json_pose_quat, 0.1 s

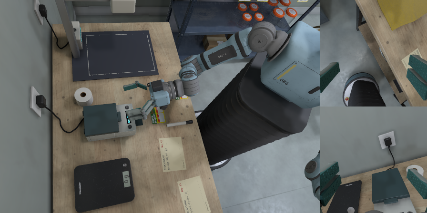R 502 -477 1151, 72 -65 -23, -69 -65 -31, 120. L 565 206 1070, 30 -15 -94, 27 -93 24, 120. Camera 755 -302 1800, -43 -10 -90, -54 82 17
{"right": {"position": [0.502, -0.477, 1.151], "rotation": [0.126, 0.676, -0.399, 0.607], "gripper": 0.120}, "left": {"position": [0.565, 0.206, 1.070], "rotation": [0.100, 0.973, 0.153, 0.141], "gripper": 0.120}}

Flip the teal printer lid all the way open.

{"right": {"position": [0.489, -0.467, 1.105], "rotation": [0.024, 0.629, -0.586, 0.510]}}
